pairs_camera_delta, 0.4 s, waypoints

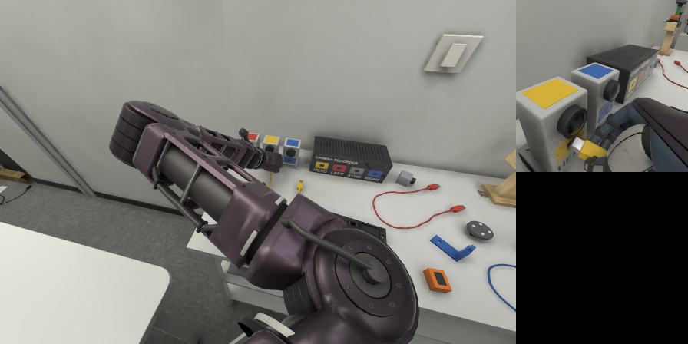R 46 -32 718, -2 18 98, 100 -2 2, 12, tips 13 26 105, 20 50 106, 6 50 105, -8 36 47, -18 35 43. Base. Head -54 45. Camera 523, 0 -71 -70

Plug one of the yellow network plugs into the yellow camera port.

position x=-6 y=-8 z=+0 rotation rx=-12.6 ry=+10.0 rz=+11.4 grip=-12 thumb thumb_x=+1 thumb_y=+12 thumb_z=-3 index index_x=-1 index_y=-7 index_z=-3 middle middle_x=-1 middle_y=-4 middle_z=-2 ring ring_x=+0 ring_y=+0 ring_z=+0 little little_x=+0 little_y=+0 little_z=+0 | base forward=+0 left=+0 turn_left=+0.0 | head pan=+0.4 tilt=+0.0
